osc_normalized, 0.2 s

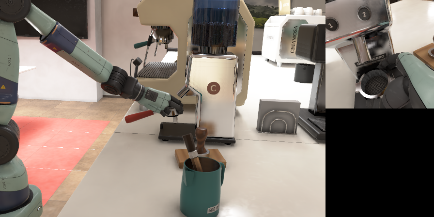R 496 309 104, 39 68 -62, 88 -47 4, 61, tips 16 9 125, 24 86 125, 6 85 125, -10 42 56, -22 42 51. Camera 544 -817 409, -6 96 -26, 100 8 3

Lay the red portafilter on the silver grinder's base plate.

[0.121, 0.025, -0.076, -0.020, 0.016, -0.001, 0.03, 0.000, 0.000, 0.000, 0.000, 0.000, 0.000, 0.000, 0.000, 0.000, 0.000, 0.000, 0.000, 0.000, 0.000, 0.000]
